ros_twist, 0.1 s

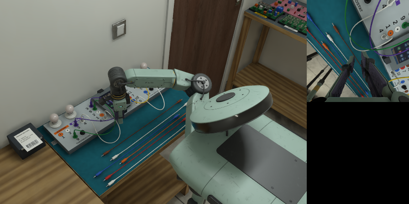R 633 24 987, 0 -3 -100, 86 -51 1, 18. Base. Camera -166 676 2112, 48 -52 -70, -70 -71 5

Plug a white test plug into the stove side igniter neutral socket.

twist: {linear: {x: -0.160, y: 0.174, z: -0.036}, angular: {x: 0.02, y: -0.02, z: 1.00}}
gripper: {position: 0.018}
cmd_vel: {linear: {x: 0.000, y: 0.000}, angular: {z: 0.00}}
